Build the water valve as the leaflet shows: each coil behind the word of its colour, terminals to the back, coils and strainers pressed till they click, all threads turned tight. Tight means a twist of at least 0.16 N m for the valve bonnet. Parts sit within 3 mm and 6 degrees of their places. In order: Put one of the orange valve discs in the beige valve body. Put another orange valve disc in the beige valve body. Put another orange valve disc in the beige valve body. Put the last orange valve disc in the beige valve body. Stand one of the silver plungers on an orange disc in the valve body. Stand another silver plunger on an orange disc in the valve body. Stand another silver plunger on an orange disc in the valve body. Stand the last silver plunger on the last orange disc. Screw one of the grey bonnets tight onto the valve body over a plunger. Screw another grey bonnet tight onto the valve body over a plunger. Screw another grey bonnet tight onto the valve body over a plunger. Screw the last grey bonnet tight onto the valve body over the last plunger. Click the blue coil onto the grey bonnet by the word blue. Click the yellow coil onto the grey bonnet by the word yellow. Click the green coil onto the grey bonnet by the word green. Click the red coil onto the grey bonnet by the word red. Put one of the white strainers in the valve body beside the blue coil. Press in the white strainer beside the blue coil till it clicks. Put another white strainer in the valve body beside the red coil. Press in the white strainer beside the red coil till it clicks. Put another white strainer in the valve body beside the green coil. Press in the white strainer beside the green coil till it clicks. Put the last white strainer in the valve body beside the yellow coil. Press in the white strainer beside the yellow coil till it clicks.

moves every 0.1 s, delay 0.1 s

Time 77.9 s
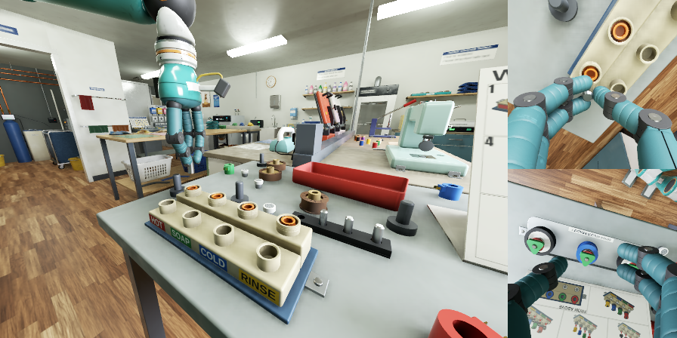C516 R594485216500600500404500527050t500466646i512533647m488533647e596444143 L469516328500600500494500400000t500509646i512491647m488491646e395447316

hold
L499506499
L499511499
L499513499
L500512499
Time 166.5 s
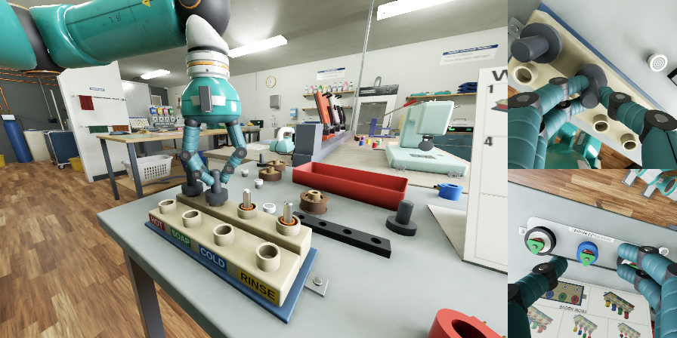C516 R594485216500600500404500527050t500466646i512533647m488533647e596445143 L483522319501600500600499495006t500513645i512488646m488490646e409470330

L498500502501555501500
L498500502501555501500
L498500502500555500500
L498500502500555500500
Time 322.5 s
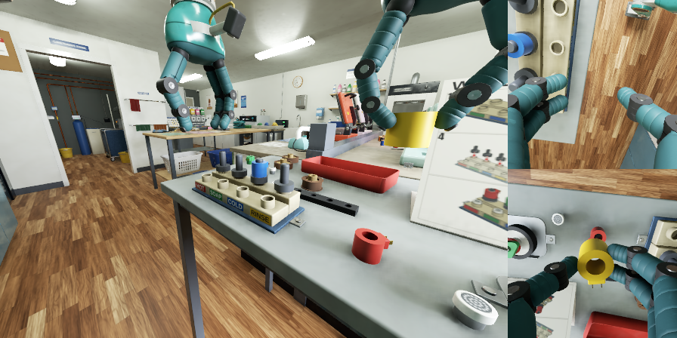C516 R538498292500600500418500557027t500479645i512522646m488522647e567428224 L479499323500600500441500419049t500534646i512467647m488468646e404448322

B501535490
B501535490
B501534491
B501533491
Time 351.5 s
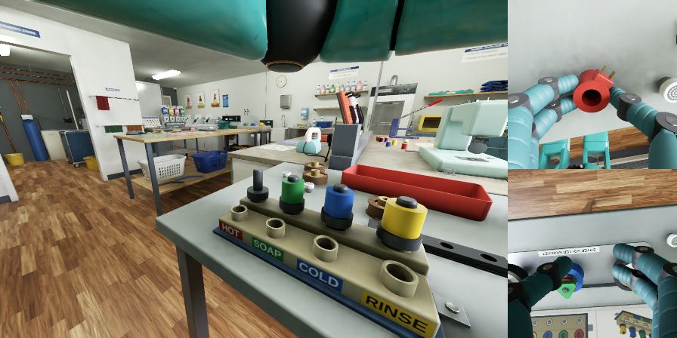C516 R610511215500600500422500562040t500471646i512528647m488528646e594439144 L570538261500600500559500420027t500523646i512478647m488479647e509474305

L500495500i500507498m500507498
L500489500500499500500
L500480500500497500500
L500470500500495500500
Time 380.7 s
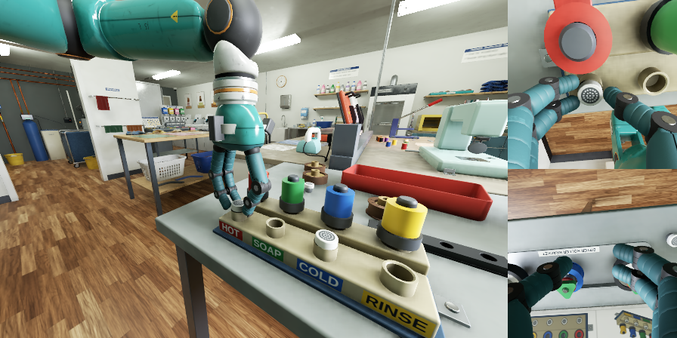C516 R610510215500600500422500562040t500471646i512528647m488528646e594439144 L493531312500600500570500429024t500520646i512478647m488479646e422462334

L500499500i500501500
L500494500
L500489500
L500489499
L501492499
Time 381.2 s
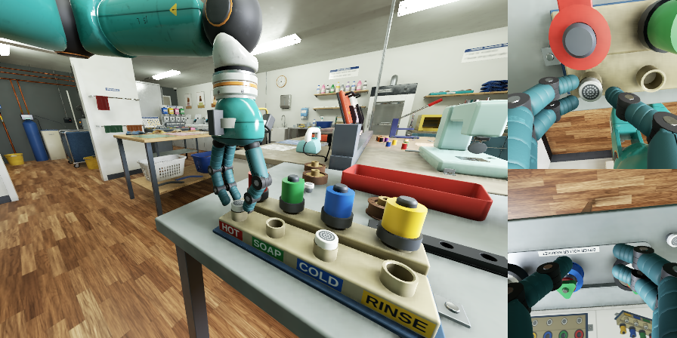C516 R610510215500600500422500562040t500471646i512528647m488528646e594439144 L493529312500600500570500429026t500522646i512479647m488479646e422461334

L501496500
hold
L500500500
Lt500495499i500505499m500504500
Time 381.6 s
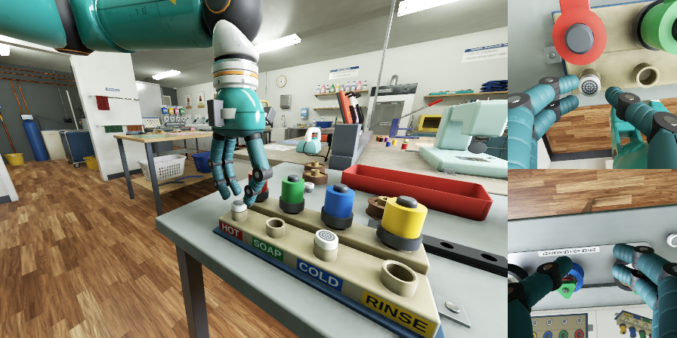C516 R610510215500600500422500562040t500471646i512528647m488528646e594439144 L494526312500600500570500429026t500522646i512479647m488479646e422461334

Lt500494499i500506499
Lt500494500i500506500m500505500
Lt500495500i500504500m500505500
Lt500496500i500504500m500505500
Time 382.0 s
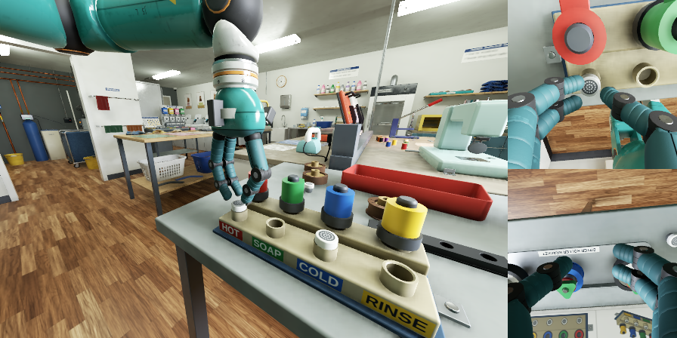C516 R610510215500600500422500562040t500471646i512528647m488528646e594439144 L494526312500600500570500429015t500516645i512484646m488483646e422461334

Lt500495500i500505500m500505500
Lt500495500i500505500m500505500
Lt500495500i500505500m500505500
Lt500495500i500505500m500505500
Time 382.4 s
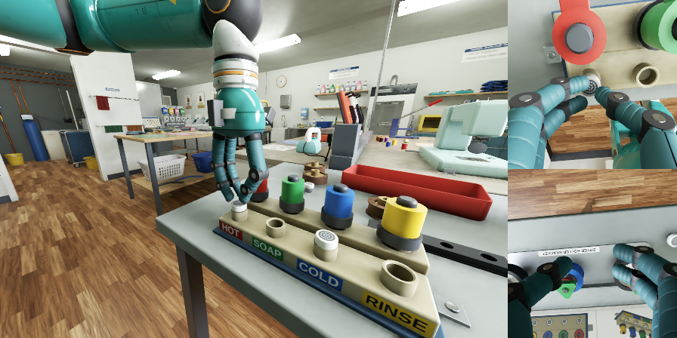C516 R610510215500600500422500562040t500471646i512528647m488528646e594439144 L494526312500600500570500429005t500511645i512489647m488488647e422461334

Lt500496500i500505500m500505500
Lt500497500i500505500m500505500
L500502500t500497499i500503499m500503499
L500504500t500488494i500509496m500509496
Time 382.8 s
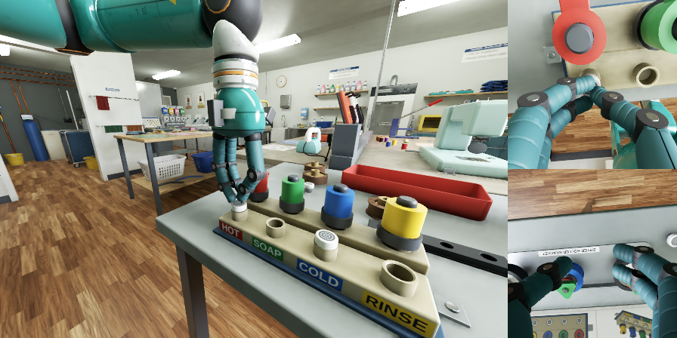C516 R610510215500600500422500562040t500471646i512528647m488528646e594439144 L494526312500600500570500429000t500506645i512494647m488494647e422461334

L500505500t500479488i500516492m500515492
L500505500t500478487i500517491m500517491
L500505500t500486492i500511494m500511495
L500507499t500494497i500505498m500505498
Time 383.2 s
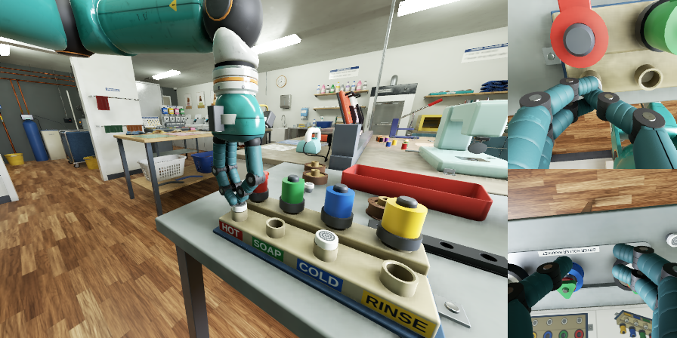C516 R610510215500600500422500562040t500471646i512528647m488528646e594439144 L494528312500600500570500429000t500501643i512498645m488497645e422461334

L500509499t500486492i500512495m500511495
L500511500t500479486i500517491m500517491
L500512500
L501513499
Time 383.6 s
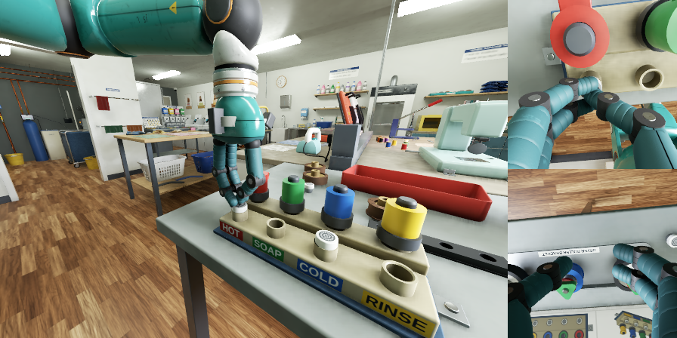C516 R610511215500600500422500562040t500471646i512528647m488528646e594439144 L494529312500600500570500429000t500500643i512498644m488497644e422462334

L501513499
hold
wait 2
R497495505500505500500 L501505499
R492492510500510500500 L501497499t500481488i500516492m500516492
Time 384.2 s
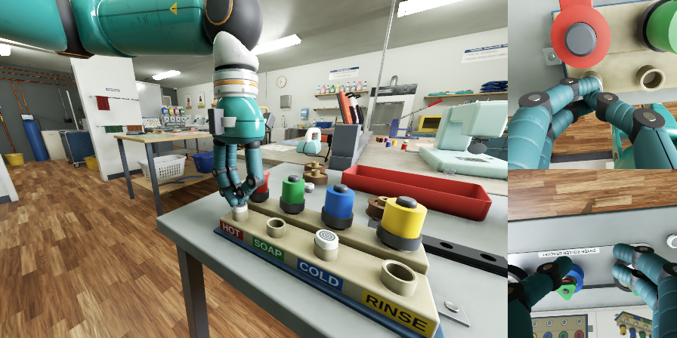C516 R610511215500600500422500563040t500471646i512528647m488528646e594439144 L494529312500600500570500429000t500500642i512498644m488498644e422462334

R484491518500514500500 L501492499t500492494i500507496m500506496
R476493523501517500500 L500487499t500513501i500488501m500488501
R468497530501518500500 L500479500t500527503i500476502m500476502
R463501536500518500500e501485536 L502471502t500527503i500476502m500476502
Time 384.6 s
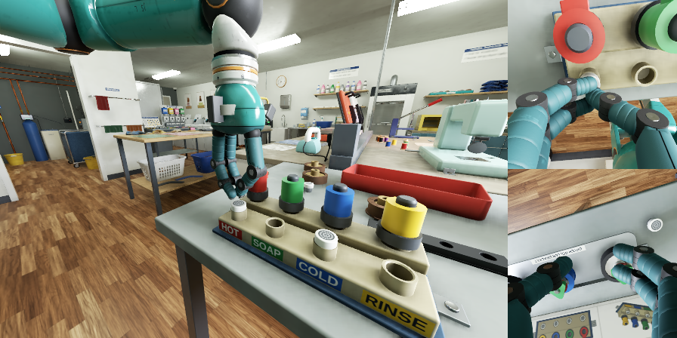C516 R601507224500600500439500579040t500471646i512528647m488528646e594436149 L494524312500600500570500429000t500505642i512494644m488493644e422460334

R463507538500519501500e500486542 L507463508
R464514536500519501500 L514459514
R471527528500519501500 L525466524
R481537519501519500500 L536478534e532499507
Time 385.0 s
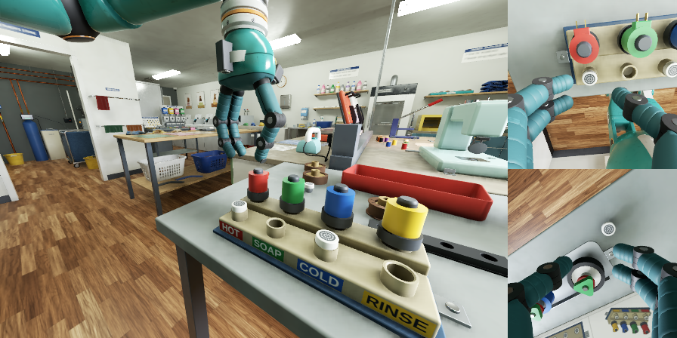C516 R586511239500600499462501593040t500471646i512528647m488528646e595431166 L498508316500600500570500429039t500529645i512473646m488473646e424456333

R490538510501519500500 L542490540e538503507
R496532504501518501500 L543497542
R499522501501515501500 L542500543
R500515499500512500500 L542503543
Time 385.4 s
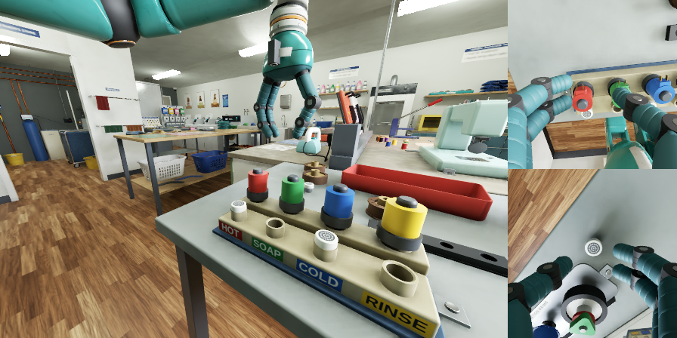C516 R581526243500600500489500599040t500471646i512528647m488528646e596435177 L516504333500600499570500429040t500529645i512472646m488472646e439457336

R501507500500507500500 L542510542
R500503500 L539520539
R500501500 L529534529
L519544519
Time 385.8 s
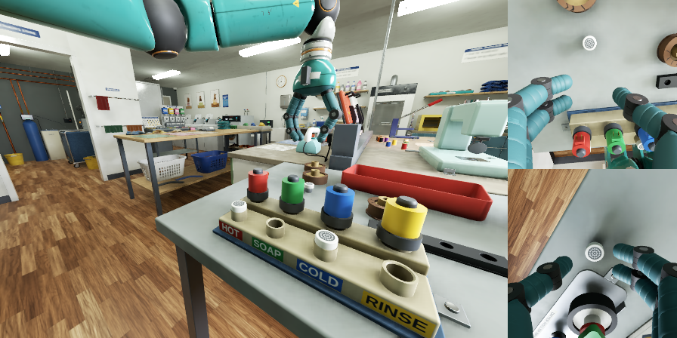C516 R582529243500600500498500600040t500471646i512528647m488528646e597437178 L533509350499600499570499429040t500529645i512472646m488472646e459461335

L509544510
L503537504
L500526501
L500517499
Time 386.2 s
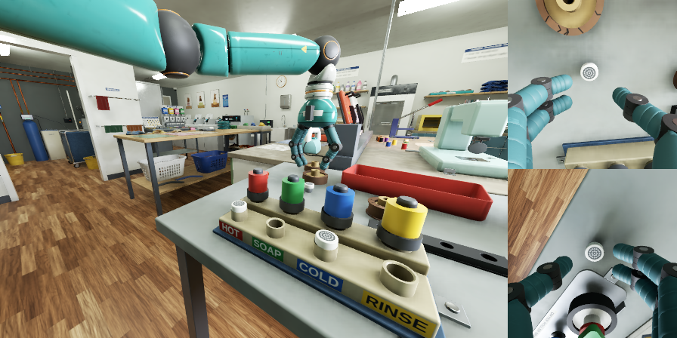C516 R582529243500600500498500600040t500471646i512528647m488528646e597437178 L537524354500600499570500429040t500529645i512472646m488472646e464469335

L500509499
hold
hold
hold
L499505501
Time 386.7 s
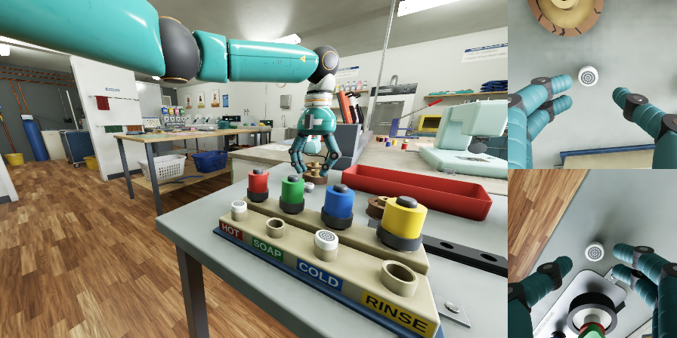C516 R582529243500600500498500600040t500471646i512528647m488528646e597437178 L537529353500600500570500428040t500529645i512472646m488472646e464472335

L499511502
L500516503
L501517502
L500515501
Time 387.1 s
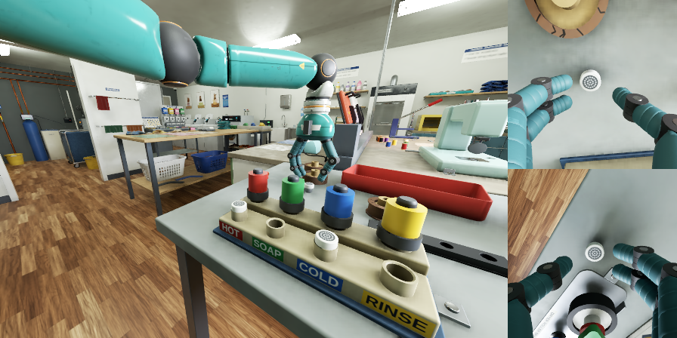C516 R582529243500600500498500600040t500471646i512528647m488528646e597437178 L537533354500600500570500429040t500529645i512472646m488472646e464474335

L499513500t500497500i500504500m500503500
L500509500i500503500m500502500
L501506500t500488497i500509498m500509498
Lt500499500i500501500m500501500
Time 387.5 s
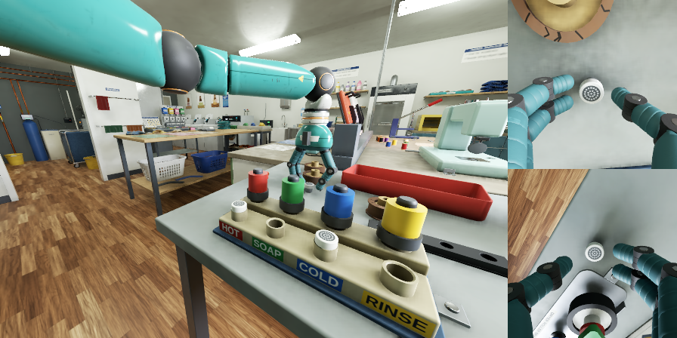C516 R582529243500600500498500600040t500471646i512528647m488528646e597437178 L537539354500600500570500429036t500527645i512475646m488474646e464476335

Lt500490497i500509498m500508498
Lt500504501i500498501m500499501
Lt500503501
Lt500501502i500501501m500500501
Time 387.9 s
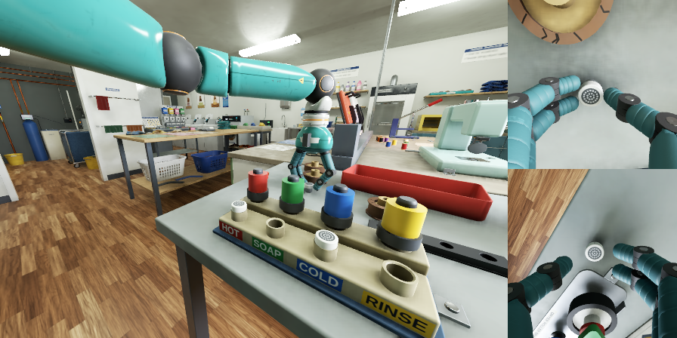C516 R582529243500600500498500600040t500471646i512528647m488528646e597437178 L537539354500600500570500428022t500520643i512481645m488479645e464477335

Lm500503501
Lt500497501
Lt500496500i500504500m500504500
Lt500495500i500504500m500505500
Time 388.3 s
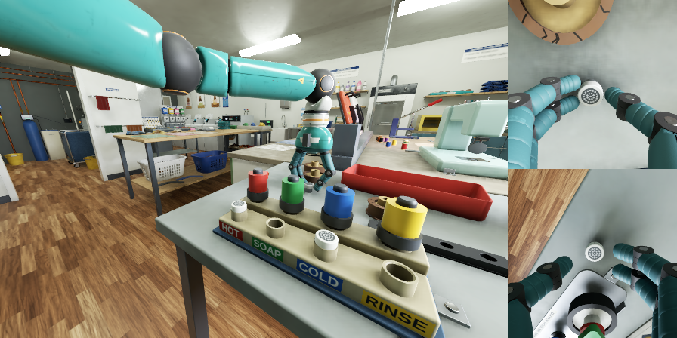C516 R582529243500600500498500600040t500471646i512528647m488528646e597437178 L537539354500600500570500429023t500521645i512481646m488480647e464477335

Lt500495500i500504500m500505500
Lt500501500i500499500m500505500
Lt500498499i500501499m500501499
Lt500494498i500504499m500503499
